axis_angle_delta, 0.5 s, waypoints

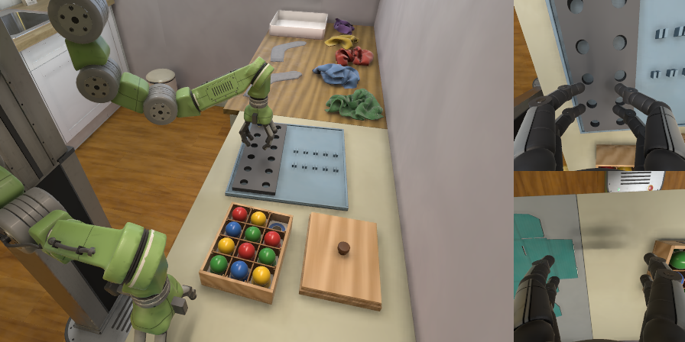R 459 -293 148, 0 0 -100, 0 100 0, 126, tips 18 -74 147, 18 74 147, -18 74 147, -18 -74 147. L 476 375 108, -1 -1 -100, 100 -6 -1, 42, tips 19 29 146, 18 -29 146, -18 -29 147, -18 30 147. Base. Camera 679 -494 784, -17 72 -67, 97 23 0

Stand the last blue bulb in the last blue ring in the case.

right position: 0.0 0.1 0.0
left position: -3.9 20.1 -0.3; rotation: 0.99 0.13 0.03 0.5; gripper: 4.3; thumb: 0.0 0.0 0.0; index: 0.0 0.0 0.0; middle: 0.0 0.0 0.0; ring: 0.0 0.0 0.0
base: 0.0 0.0 0.0
